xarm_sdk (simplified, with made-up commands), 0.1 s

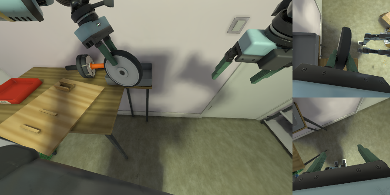R 524 -199 980, 26 0 -96, 1 -100 0, 100. L 549 195 981, -1 -46 -89, -100 4 -1, 28. Base. Head 12 49. Camera 234 16 1160, 65 13 -75, 20 -98 0
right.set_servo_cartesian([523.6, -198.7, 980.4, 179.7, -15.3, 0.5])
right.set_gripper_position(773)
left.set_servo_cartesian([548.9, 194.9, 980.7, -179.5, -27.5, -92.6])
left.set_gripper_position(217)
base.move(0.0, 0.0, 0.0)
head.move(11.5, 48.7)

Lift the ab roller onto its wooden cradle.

right.set_servo_cartesian([523.2, -198.5, 980.3, 179.7, -15.3, 0.5])
left.set_servo_cartesian([548.8, 194.9, 981.2, -179.5, -27.6, -92.6])
left.set_gripper_position(1)
base.move(-1.8, 36.2, 0.1)
head.move(11.4, 48.7)
